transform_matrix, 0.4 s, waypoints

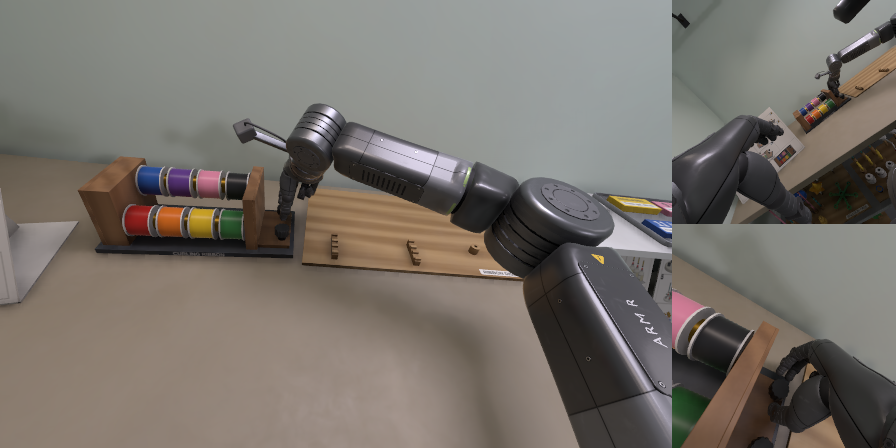R 719 -172 846, 7 18 -98, 94 -35 0, 37, tips 14 20 124, 24 72 125, 6 73 125, -10 40 66, -22 39 59. L 200 331 1066, 45 -21 -87, -79 37 -50, 96, tips 15 12 123, 21 -106 124, 4 -106 125, -13 -107 122, -28 -104 102. Base. Head -24 20. Camera 238 -37 1174, 71 -39 -59, -39 -91 13
right matrix: 0.340 0.938 0.069 0.719 0.921 -0.347 0.175 -0.172 0.188 0.004 -0.982 0.846; gripper: 0.037; thumb: 0.014 0.020 0.124; index: 0.024 0.072 0.125; middle: 0.006 0.073 0.125; ring: -0.010 0.040 0.066; little: -0.022 0.039 0.059
left matrix: -0.424 -0.785 0.451 0.200 -0.906 0.367 -0.213 0.331 0.002 -0.499 -0.867 1.066; gripper: 0.096; thumb: 0.015 0.012 0.123; index: 0.021 -0.106 0.124; middle: 0.004 -0.106 0.125; ring: -0.013 -0.107 0.122; little: -0.028 -0.104 0.102
base: 0.000 0.000 0.000
head: -0.421 0.344

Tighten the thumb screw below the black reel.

right matrix: 0.319 0.946 0.064 0.718 0.929 -0.325 0.175 -0.171 0.186 0.004 -0.983 0.845; gripper: 0.023; thumb: 0.015 0.030 0.123; index: 0.024 0.065 0.125; middle: 0.006 0.066 0.124; little: -0.021 0.039 0.059
